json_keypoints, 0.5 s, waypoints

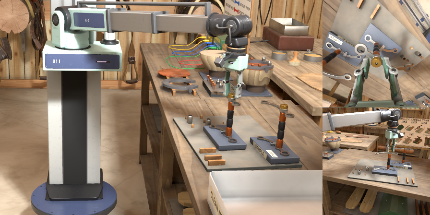R 800 556 195, 0 0 -100, -72 -69 0, 32. Camera 2501 75 713, -94 13 -32, 13 99 4
{"arm": {"points": [799.4, 556.1, 314.8, 818.9, 574.2, 194.9, 780.9, 537.9, 194.8]}}

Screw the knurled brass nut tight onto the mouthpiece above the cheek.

{"arm": {"points": [799.7, 555.7, 314.8, 787.9, 579.5, 194.9, 811.9, 532.8, 194.7]}}
